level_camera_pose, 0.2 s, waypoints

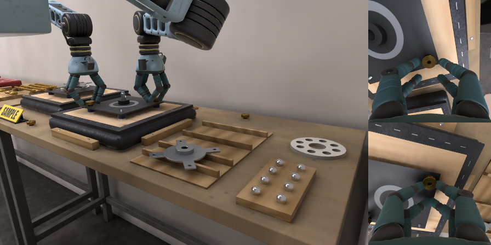R -105 170 813, 0 100 0, 91 0 -40, 16, tips 17 -16 130, 19 17 131, -19 5 126, -19 -5 126. L -309 170 818, 0 100 -1, -82 0 -57, 34, tips 19 25 131, 19 -25 131, -19 -24 131, -19 24 131. Base. Camera 255, -1 30 95, 100 3 0
R474543453500600500591500460016t500500500i500500500m500500500r500500500 L423542455500600499418500443034t500500500i500500500m500500500r500500500 B500500500

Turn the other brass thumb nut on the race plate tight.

R474542455500600500591501458002t502526486i495459472m500473481r500527481 L423543455500600499418500443034
